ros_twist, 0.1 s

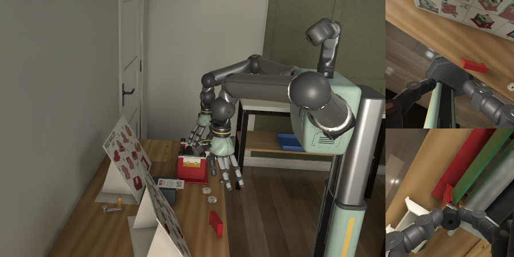R 476 -400 146, -1 1 -100, 78 62 0, 15, tips 0 -17 143, 23 87 141, 0 15 145, -23 78 145. L 440 298 308, -1 0 -100, 50 -87 0, 34, tips 0 27 145, 23 -103 129, 0 -25 147, -23 -103 129. Base. Camera 521 1474 909, 1 -94 -35, -100 -3 6

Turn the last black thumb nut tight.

right_twist: {linear: {x: 0.000, y: 0.000, z: 0.000}, angular: {x: 0.00, y: 0.00, z: 0.00}}
right_gripper: {position: 0.000}
right_thumb: {thumb_x: 0.000, thumb_y: 0.000, thumb_z: 0.000}
right_index: {index_x: 0.000, index_y: 0.000, index_z: 0.000}
right_middle: {middle_x: 0.000, middle_y: 0.000, middle_z: 0.000}
right_ring: {ring_x: 0.000, ring_y: 0.000, ring_z: 0.000}
left_twist: {linear: {x: 0.000, y: 0.000, z: 0.000}, angular: {x: 0.00, y: 0.00, z: 0.00}}
left_gripper: {position: 0.033}
left_thumb: {thumb_x: 0.000, thumb_y: 0.000, thumb_z: 0.000}
left_index: {index_x: 0.000, index_y: 0.000, index_z: 0.000}
left_middle: {middle_x: 0.000, middle_y: 0.000, middle_z: 0.000}
left_ring: {ring_x: 0.000, ring_y: 0.000, ring_z: 0.000}
cmd_vel: {linear: {x: 0.000, y: 0.000}, angular: {z: 0.00}}
